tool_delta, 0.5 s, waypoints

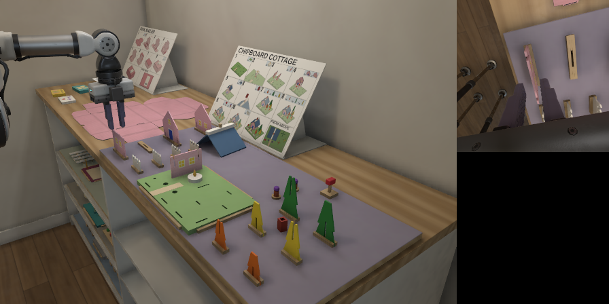R -321 366 1000, 0 100 0, 81 0 59, 22. Base. Camera 481, 0 42 91, 100 1 0

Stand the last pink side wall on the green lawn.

R501500544500500501500 B500500500
